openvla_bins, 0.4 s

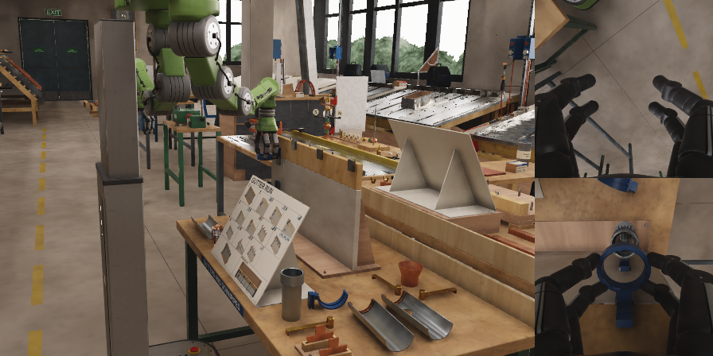R -4 -91 2026, -2 98 21, -40 -20 90, 50, tips 19 -33 146, 18 33 146, -18 28 145, -18 -28 145. L -543 -201 2182, -2 98 22, -97 -7 21, 66, tips 19 41 146, 18 -41 146, -18 -40 147, -18 41 147. Base. Camera 647, 2 -97 -22

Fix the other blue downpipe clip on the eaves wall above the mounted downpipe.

128 136 130 128 128 128 70 128 128 128 128 128 128 128 128 128 128 128 128 128 128 128 128 128 128 132 128 128 128 128 128 128 128 128 128 128 128 128 128 128 128
